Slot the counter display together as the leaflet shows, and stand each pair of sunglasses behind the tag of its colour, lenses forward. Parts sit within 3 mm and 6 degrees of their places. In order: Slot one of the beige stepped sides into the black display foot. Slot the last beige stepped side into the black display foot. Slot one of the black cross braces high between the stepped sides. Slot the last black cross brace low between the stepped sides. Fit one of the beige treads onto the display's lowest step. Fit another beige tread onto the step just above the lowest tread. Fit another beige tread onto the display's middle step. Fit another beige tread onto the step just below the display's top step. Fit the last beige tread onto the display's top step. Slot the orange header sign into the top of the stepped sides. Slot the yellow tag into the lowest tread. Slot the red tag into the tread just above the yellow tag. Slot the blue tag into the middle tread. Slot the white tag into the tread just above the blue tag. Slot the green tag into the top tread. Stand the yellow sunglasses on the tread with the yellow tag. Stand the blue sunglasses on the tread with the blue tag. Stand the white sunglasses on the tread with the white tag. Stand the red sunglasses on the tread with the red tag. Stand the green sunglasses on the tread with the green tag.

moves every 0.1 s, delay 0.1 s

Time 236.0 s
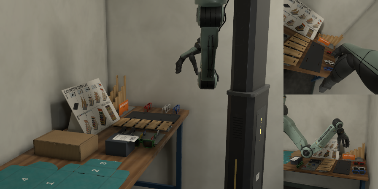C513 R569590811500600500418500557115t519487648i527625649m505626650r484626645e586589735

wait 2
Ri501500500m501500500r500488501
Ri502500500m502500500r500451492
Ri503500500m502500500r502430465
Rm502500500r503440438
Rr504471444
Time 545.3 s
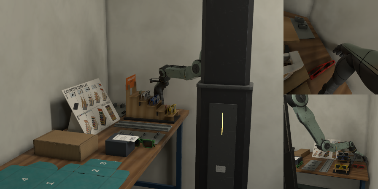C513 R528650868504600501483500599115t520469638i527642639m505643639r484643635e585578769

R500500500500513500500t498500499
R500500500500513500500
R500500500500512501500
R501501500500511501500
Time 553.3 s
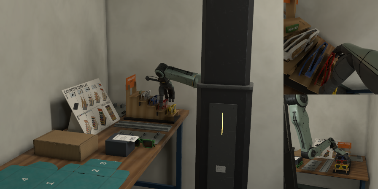C513 R534640818500600503535498594115t519480643i528638643m505627648r484626645e598589738

Rt499498499i500500499m500502499r500502499
Rm500502499r500502499
Rt501495497i500505496m500506497r500505497
Rt504491495i500507494m500512492r500511493
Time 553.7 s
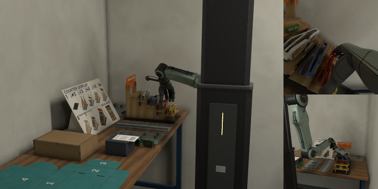C513 R534640818500600503535498594115t519478642i528638643m505629647r484629644e598589738

Rt501492496m500513492r500508493
Rt499495497i499502497r500512492
hold
hold
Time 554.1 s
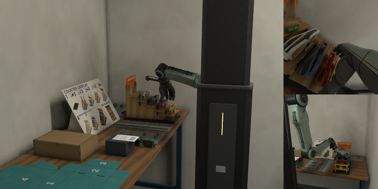C513 R534640818500600503535498594115t520469637i527644637m505643638r484641636e598589738

Rm500501500
hold
hold
R500488499500497499500
R500477499500494499500
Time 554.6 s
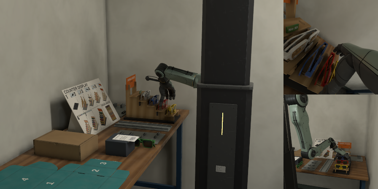C513 R534638818500600503534497594115t519468637i527643637m505644638r484645634e599589738

R500477498500489500500
R500483497499484500500
R499487494499481499500
R498489492500481499500
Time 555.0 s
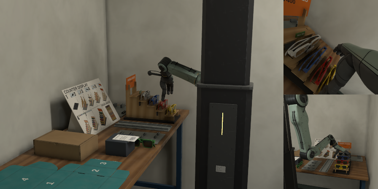C513 R534629816500600502511498599115t519468637i527643637m505644638r484645634e603590735

R497492490500482500500
R497493489500482500500
R497495487500482500500
R496496486500482500500
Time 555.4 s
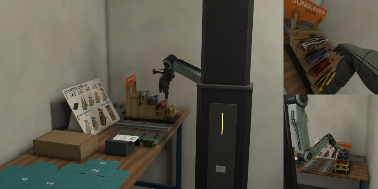C513 R532626811500600502483498599115t519468637i527643637m505644638r484645634e609590731

R496498485500482499500
R495498484500481500500
R495500483499481500500
R495500482499482500500
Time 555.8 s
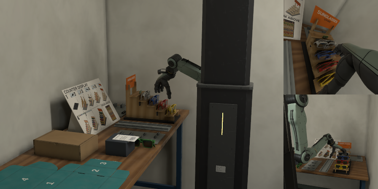C513 R530625804501600503455498589115t519468637i527643637m505644638r484645634e614590727

R494501481500482500500
R494502480500482500500
R494503479500482500500
R494503479500482500500
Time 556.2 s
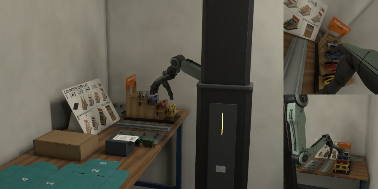C513 R527626795501600503432498573115t519468637i527643637m505644638r484645634e618590724

R494504478500482500500
R494504478500482500500
R493504478500481500500
R494505478500481499500
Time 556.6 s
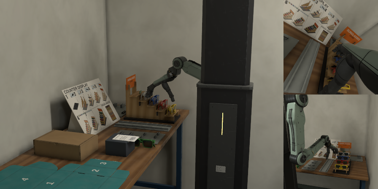C513 R525627787500600505416498554115t519468637i527643637m505644638r484645634e620590722

R494505478500482499500
R494505478499482500500
R494505478499482500500
R494505479500482500500
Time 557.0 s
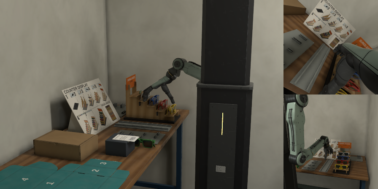C513 R522630775500600505403499524115t519468637i527643637m505644638r484645634e622590722

R494504479500482500500
R493504478500481500500
R493504478500481500500
R494505479500482500500
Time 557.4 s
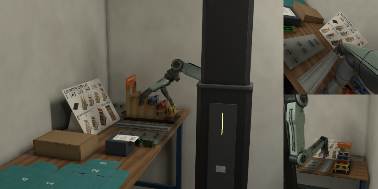C513 R519632766499600506400499495115t519468637i527643637m505644638r484645634e621590723

R495505480500482500500
R495504479499482500500
R494504480499482500500
R494505480500482500500
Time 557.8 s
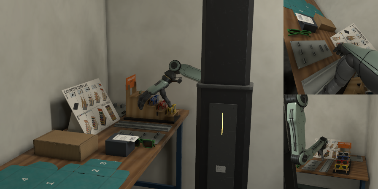C513 R516634757497600506405499468115t519468637i527643637m505644638r484645634e618590725

R494505480500482500500
R494504480500481501500
R495505480500481501500
R495505481500482500500
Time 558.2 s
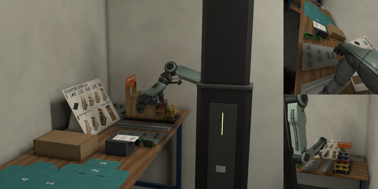C513 R514636747495600506419499442115t519468637i527643637m505644638r484645634e614590727

R494505481500482500500
R494505480500482500500
R494504480500482500500
R495504481500482500500
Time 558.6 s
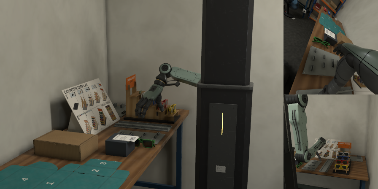C513 R511638740494600505436500423115t519468637i527643637m505644638r484645634e610590729

R495504481499482501500
R495504481499481501500
R494504481500481500500
R494505481500482500500
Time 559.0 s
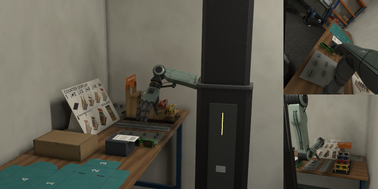C513 R509640730491600503464500407115t519468637i527643637m505644638r484645634e601590732

R494504481500482501500
R494504481500482501500
R495504481499482500500
R494504481499482500500
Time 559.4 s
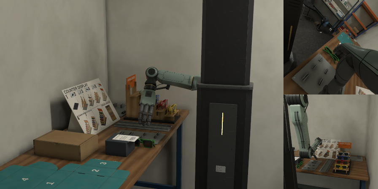C513 R506642721490600500491500400115t519468637i527643637m505644638r484645634e593588733

R494504482500482501500
R494504482500482501500
R494504481500482500500
R494503481499481500500
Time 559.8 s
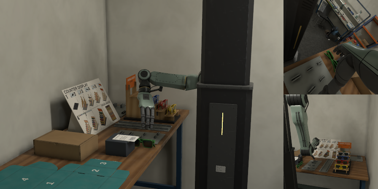C513 R503644713490599498520500402115t519468637i527643637m505644638r484645634e583586732

R494503482499481501500
R494504482500482501500
R494504482500482500500
R495503483500482500500
